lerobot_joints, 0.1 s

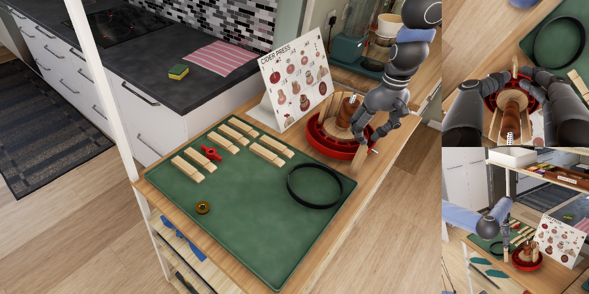R joints 85 66 -96 120 -82 -8 84, 597 -417 170, 0 0 -100, 51 86 0, 18, tips 0 -21 176, 15 19 178, -15 19 178. Torso joints 899. Base. Camera 295 295 736, 61 -38 -69, -53 -85 -1
{"j1.pos": 85.0, "j2.pos": 66.5, "j3.pos": -96.2, "j4.pos": 120.1, "j5.pos": -82.0, "j6.pos": -7.5, "j7.pos": 83.9, "grip.pos": 12, "thumb_x.pos": 0.0, "thumb_y.pos": -20.8, "thumb_z.pos": 176.2, "index_x.pos": 15.2, "index_y.pos": 19.4, "index_z.pos": 178.0, "middle_x.pos": -15.2, "middle_y.pos": 19.5, "middle_z.pos": 177.7, "t1.pos": 898.6, "forward.pos": 0.0, "left.pos": 0.0, "turn_left.pos": 0.0}

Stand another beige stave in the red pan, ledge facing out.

{"j1.pos": 86.4, "j2.pos": 66.3, "j3.pos": -99.8, "j4.pos": 119.7, "j5.pos": -79.7, "j6.pos": -8.1, "j7.pos": 83.5, "grip.pos": 12, "thumb_x.pos": 0.0, "thumb_y.pos": -21.0, "thumb_z.pos": 176.3, "index_x.pos": 15.2, "index_y.pos": 19.7, "index_z.pos": 178.1, "middle_x.pos": -15.2, "middle_y.pos": 19.4, "middle_z.pos": 177.8, "t1.pos": 898.2, "forward.pos": -0.1, "left.pos": 0.0, "turn_left.pos": 0.0}
